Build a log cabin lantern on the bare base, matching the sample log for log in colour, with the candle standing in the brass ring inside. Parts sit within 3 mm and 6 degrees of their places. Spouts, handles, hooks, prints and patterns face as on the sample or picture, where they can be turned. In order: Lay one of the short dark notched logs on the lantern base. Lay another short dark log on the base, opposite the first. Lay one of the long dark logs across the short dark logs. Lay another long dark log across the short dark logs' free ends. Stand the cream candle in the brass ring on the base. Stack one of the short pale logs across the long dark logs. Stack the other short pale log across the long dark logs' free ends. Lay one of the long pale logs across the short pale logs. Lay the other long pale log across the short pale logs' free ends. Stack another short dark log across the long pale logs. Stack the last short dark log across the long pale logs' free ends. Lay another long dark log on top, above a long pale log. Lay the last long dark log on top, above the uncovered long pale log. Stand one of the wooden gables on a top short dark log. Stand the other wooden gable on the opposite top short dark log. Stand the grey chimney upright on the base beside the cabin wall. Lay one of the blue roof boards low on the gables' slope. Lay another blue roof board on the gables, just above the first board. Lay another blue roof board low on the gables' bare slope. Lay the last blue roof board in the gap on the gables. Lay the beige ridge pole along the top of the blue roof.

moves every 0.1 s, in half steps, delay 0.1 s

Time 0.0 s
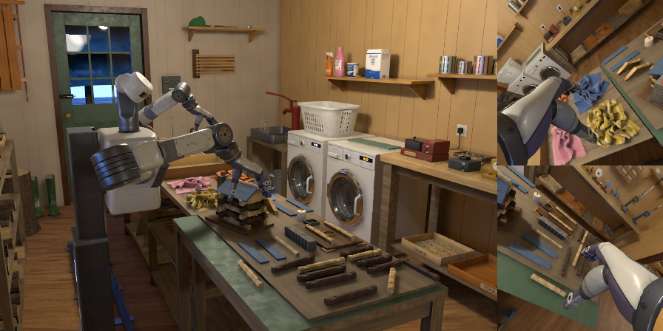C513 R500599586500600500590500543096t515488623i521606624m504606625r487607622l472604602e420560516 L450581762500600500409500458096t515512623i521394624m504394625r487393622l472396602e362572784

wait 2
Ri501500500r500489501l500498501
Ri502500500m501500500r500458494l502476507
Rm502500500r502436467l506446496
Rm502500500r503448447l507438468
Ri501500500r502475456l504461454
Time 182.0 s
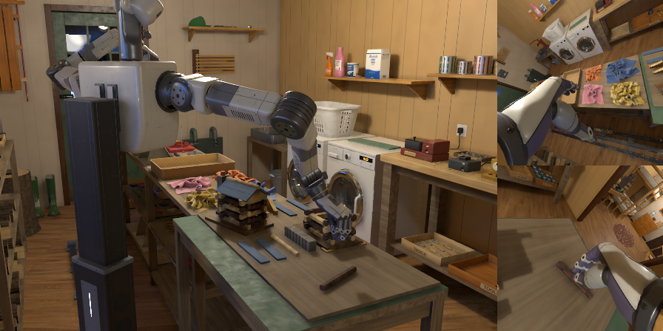C513 R571634586500600499587500451000t515540625i524553626m506553625r490541566l478539560e529532538 L393515754500600500443500418096t515512623i521394624m504394625r487393622l472396602e312511713

R499516473490512485500i500509500
R500532463485516479500i500503499
R500542454482520476500
R500546454482520474500
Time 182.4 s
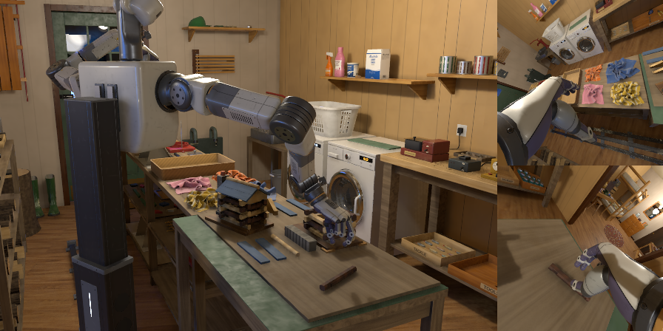C513 R571636580510599492582487445028t515525625i524568626m506569626r490541566l478539560e529537539 L392515754500600500443500418096t515512623i521394624m504394625r487393622l472396602e312511713

R500550456484520475500
R500550463485518479500
R499546473488512484500
R500538485492506492500
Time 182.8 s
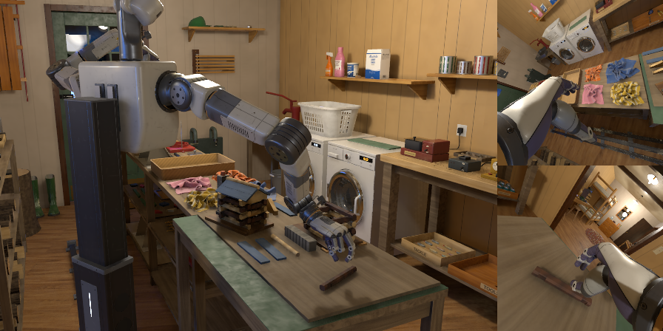C513 R572646571524595478570468436029t515525625i524569625m506569626r490541566l478539560e526551542 L393515754500600500443500418096t515512623i521394624m504394625r487393622l472396602e312511713

R500530494
R501522498
R500516500
R499512502
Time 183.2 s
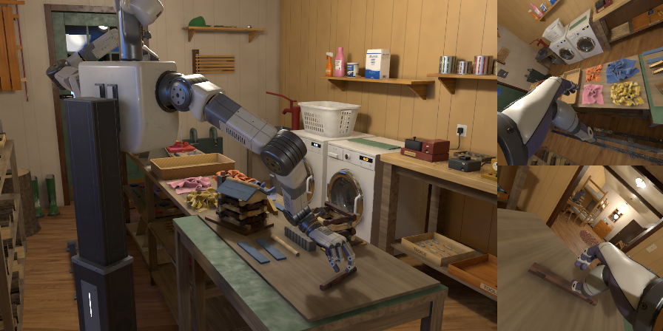C513 R572653569527593474567463436029t515525625i524569625m506569626r490541566l478539560e524558544 L393515754500600500443500418096t515512623i521394624m504394625r487393622l472396602e312511713

R500508500
R502504499
R505500495
R508498492
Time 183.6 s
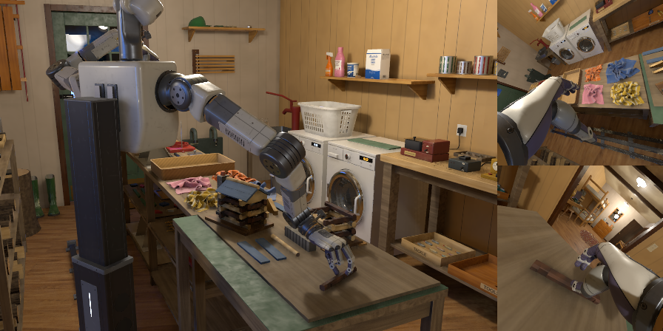C513 R572654569527593474567463436029t515524625i524569625m506569626r490541566l478539560e523559545 L392515754500600500443500418096t515512623i521394624m504394625r487393622l472396602e312511713

R509498490
R509498490
R509498490
R508500492
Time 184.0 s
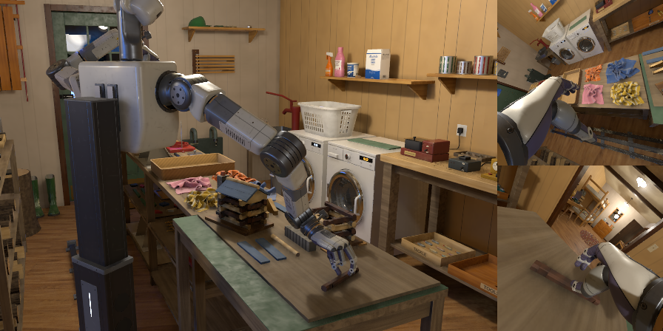C513 R574654567527593474567463436030t515524625i524569625m506569626r490541566l478539560e523558544 L393515754500600500443500418096t515512623i521394624m504394625r487393622l472396602e312511713

R508500492
R509502490
R511502491
R511504491
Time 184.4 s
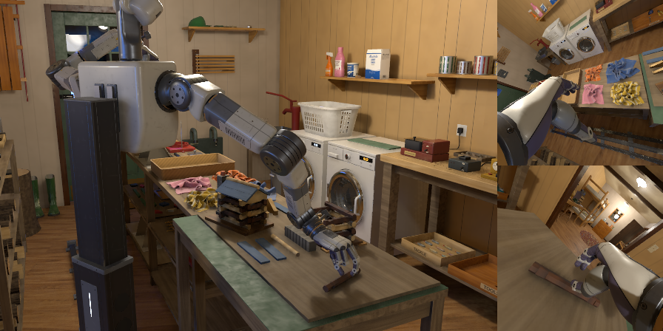C513 R576654565527593474567463436028t515525624i524569625m506569626r490541566l478539560e524557544 L392515754500600500443500418096t515512623i521394624m504394625r487393622l472396602e312511713

R508504492t501499500
R507500491t501498500
R505486495
R502470499
